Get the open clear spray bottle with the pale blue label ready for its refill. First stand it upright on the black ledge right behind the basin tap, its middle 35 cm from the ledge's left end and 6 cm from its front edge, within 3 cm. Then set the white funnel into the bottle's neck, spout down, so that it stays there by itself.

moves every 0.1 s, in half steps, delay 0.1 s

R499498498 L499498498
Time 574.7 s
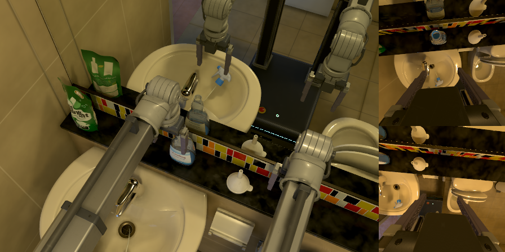C558 R566732338500600500590500457080e556669316 L490732375500600500590500457080e479669352

R497498499501500497500 L500498500504500499500
R494498502505502496500 L500496500509500497500
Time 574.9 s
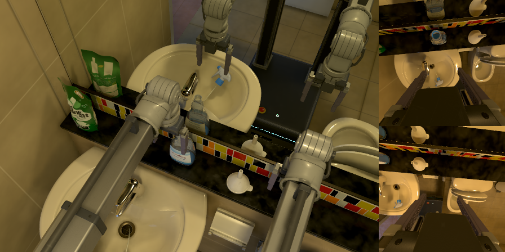C558 R566732338500600500590500457080e555669315 L490732375500600501590500457080e479669352

R489496504509502490500 L501494504518500491500
R484494508514502486500 L500490506529500487500
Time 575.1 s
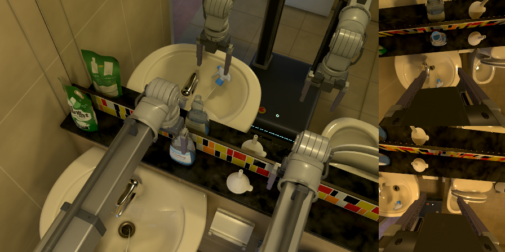C558 R566732339503600503590499456080e553669314 L490732376503600506590500457080e477669349

R477490513518504480500 L502482510540498481500
R471486515524504478500 L502470512549498478500
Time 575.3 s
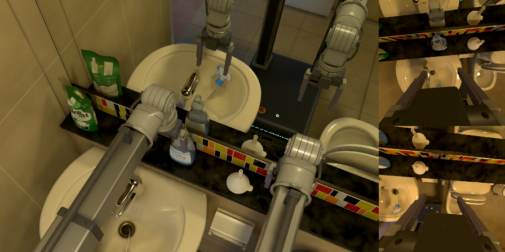C558 R564731340509599509589496455080e548669312 L490730377508598518591500458080e474669342

R466480519529504474500 L504452518557498475500
R465472521535504472500 L504432518564500472500
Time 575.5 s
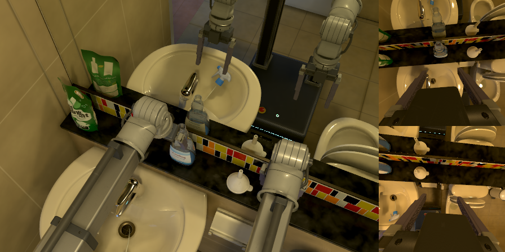C558 R561730342518597518588492453080e540669308 L491727379516592536591501458080e470669333

R460462525537502474500 L506408517567500469500
R458454524542500474500 L504388518571500467500
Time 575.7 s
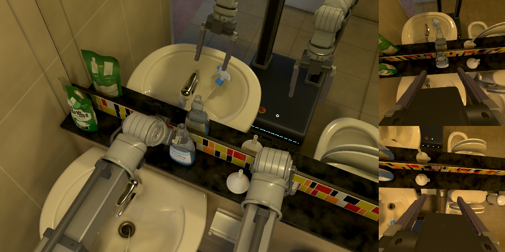C558 R557727345527592529587490451080e532669303 L491719380525579556591501458080e465669323

R456444525544498475500 L504366518574500464500
R454438525546496479500 L504350516574500464500
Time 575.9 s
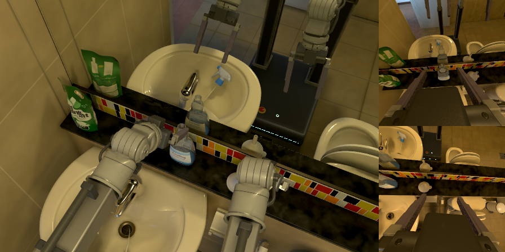C558 R553722347534584542586490450080e524669297 L492707382533560573591501458080e460669314

R455434527544494482500 L502342512572500465500
R457430527545494483500 L502336512571500467500
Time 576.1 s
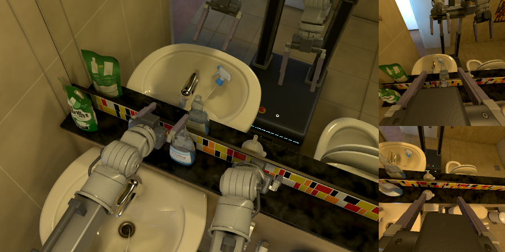C558 R548716350538574555586492450080e518669292 L492692383539537585591500459080e457669308

R458428524541492485500 L503340509567502469500
R463432520538492488500 L502350506562502471500
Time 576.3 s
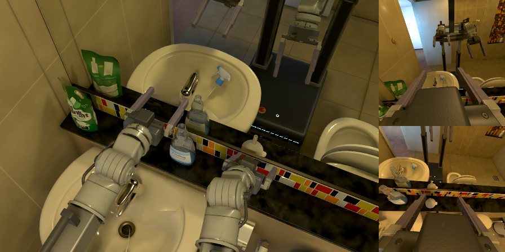C558 R544709353541563566587494452080e513669287 L492677384541512590591500458080e456669305

R466438517533490492500 L500368504554502474500
R471446515530492493500 L499386503547502478500
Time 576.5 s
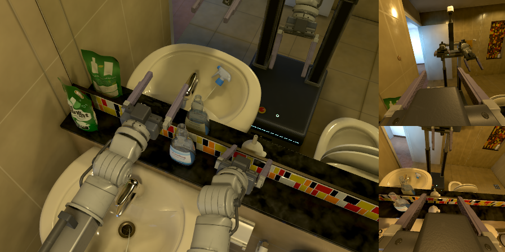C558 R540703355540554574589497454080e510669284 L492664385542492590591500458080e455669305

R478458510521494494500 L501414502537502484500
R484470508514496497500 L500440500526500488500
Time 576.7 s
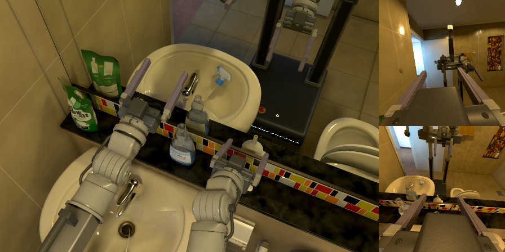C558 R538699356540547579590499456080e508669282 L492655385542478588590500457080e455669307

R491482503508496499500 L501464502514500493500
R496490501504498499500
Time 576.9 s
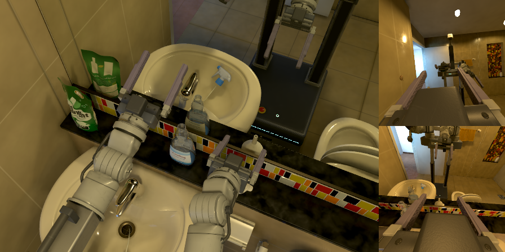C558 R537697356539545581590500456080e508669281 L492652385541472587590500457080e455669307

hold
hold
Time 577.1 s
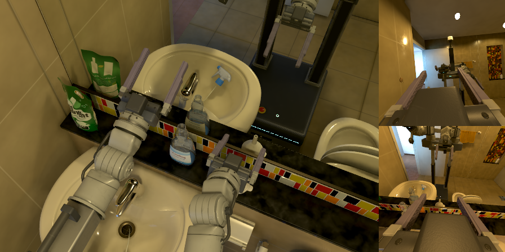C558 R537696357539544581590500457080e508669281 L492651385541471586590500457080e456669308

L499498498
hold
hold
R501498497
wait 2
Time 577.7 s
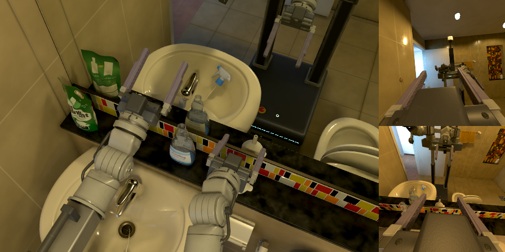C558 R537697356539544581590500457080e508669281 L492651385541471586590500457080e456669308

hold
R499500498
R499504498e500506500 L499504498e500506500
R499512498e500514500 L499512498e500514500
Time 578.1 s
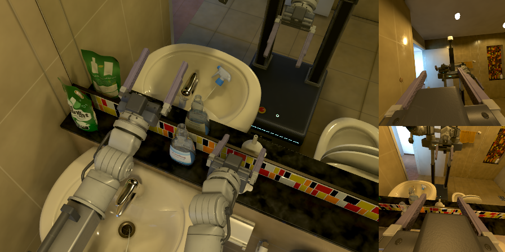C558 R537697356539544581590500457080e508669281 L492651385541471586590500457080e456669308

R499522498e502524499 L499522498e500524500
R502528499e502532499 L499528498e500532500
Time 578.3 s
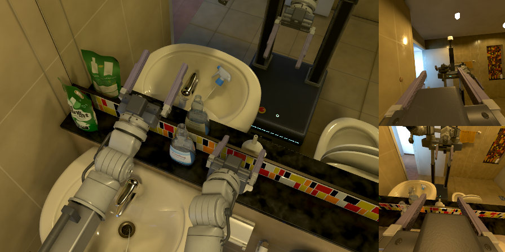C558 R537699356539544581590500457080e508671281 L492653385541471586590500457080e456671308

R502536499e502538499 L499536498e500538500
R500542500e500542500 L502542499e500542500
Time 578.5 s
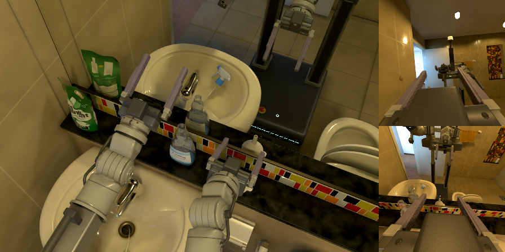C558 R537702356539544581590500457080e508675281 L492657385541471586590500457080e456675308

R499550498e501546502 L502550499e500546500
R499556498e501548502 L500556500e499548498
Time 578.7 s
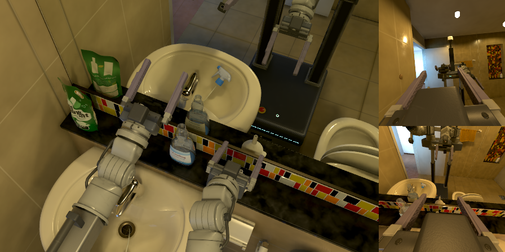C558 R537707356539544581590500457080e508680281 L492662385541471586590500457080e456680308

R499560498e501550504 L499560498e499550496
R500558500e501550504 L499556498e499550498
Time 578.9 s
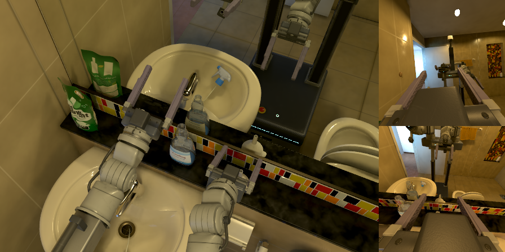C558 R537713356539545581590500457080e508685281 L492668385541472587590500457080e456685308

R500554500e501548502 L499554498e499548498
R499550498e500548500 L499550498e500548500
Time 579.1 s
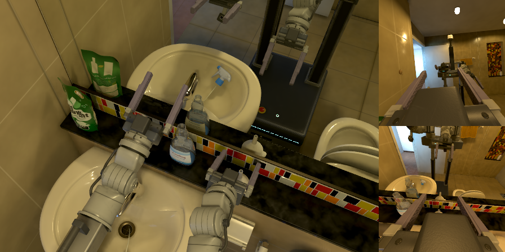C558 R537718356538545580590500457080e508690282 L492673385541473587590500457080e456690308

R499552498e500548500 L499552498e500548500
R499552498e500548500 L499552498e500548500
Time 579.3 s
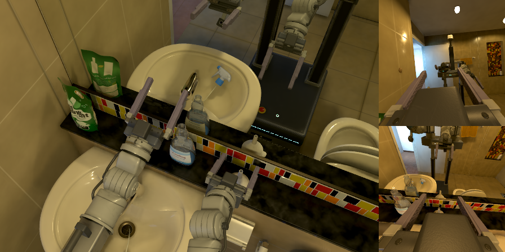C558 R537723356539545580590500457080e508695281 L492678385541472587590500457080e456695308

R500552500e501548502 L502552499e500548500
R502552499e502548499 L502550499e500548500
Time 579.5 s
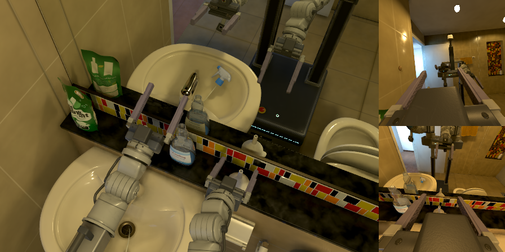C558 R537727356539545580590500457080e508697281 L492682385541473587590500457080e456697307

R501552497e502548499 L502552499e500548500
R499554498e500548500 L499552498e499548498
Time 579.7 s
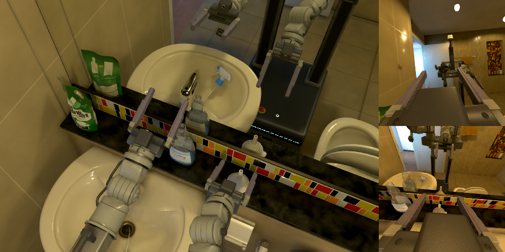C558 R537733356539545580590500457080e508705281 L492688385541472587590500457080e456705308

R499554498e500548500 L499552498e499548498
R500550500e500548500 L499550498e500548500
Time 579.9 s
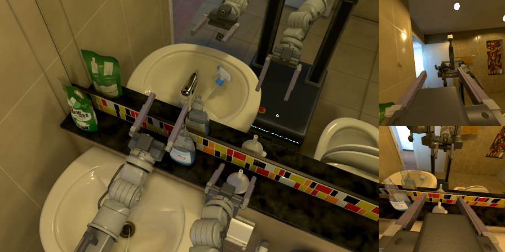C558 R537738356538546580590500457080e508710281 L492693385541472587590500457080e456710308

R500550500e500548500 L499550498e500548500
R499552498e500548500 L499552498e500548500
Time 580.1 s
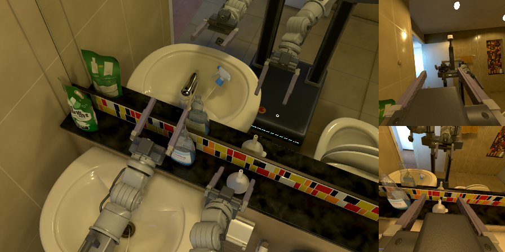C558 R537743356539545580590500457080e508715281 L492698385541472587590500457080e456715308

R499552498e500548500 L500552500e500548500
R499552498e500548500 L500552500e500548500
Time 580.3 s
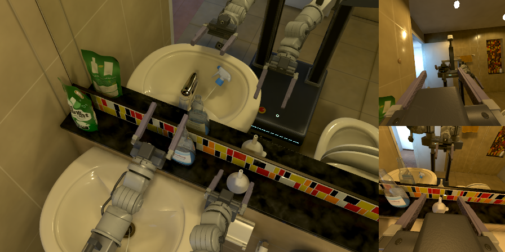C558 R537748356539545580590500457080e508720281 L492703385541472587590500457080e456720308

R500552500e501548502 L500552500e500548500
R500552500e501548502 L499552498e499548498
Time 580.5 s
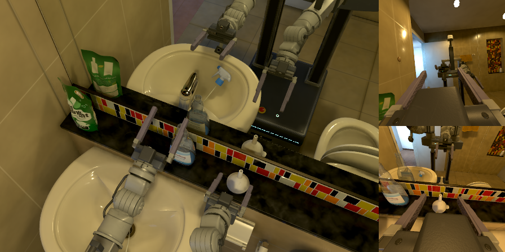C558 R537753356539545580590500457080e508725281 L492708385541472587590500457080e456725308

R500552500e500548500 L499550498e500548500
R499554498e500548500 L499552498e500548500
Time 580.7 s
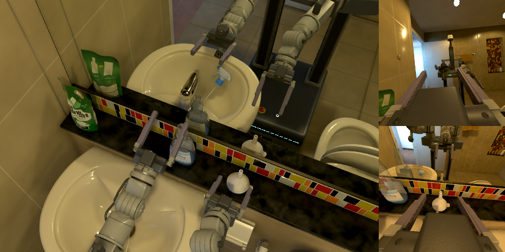C558 R537758356539545580590500457080e508730281 L492713385541472587590500457080e456730308

R499552498e500548500 L499550498e500548500
R499552498e502548499 L500552500e500548500
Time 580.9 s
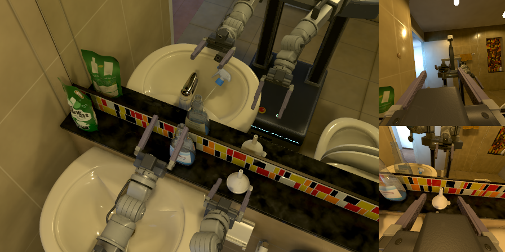C558 R537763356539545580590500457080e508735281 L492718385541472587590500457080e456735308

R502550499e502548499 L502552499e500548500
R502552499e503548501 L502552499e500548500
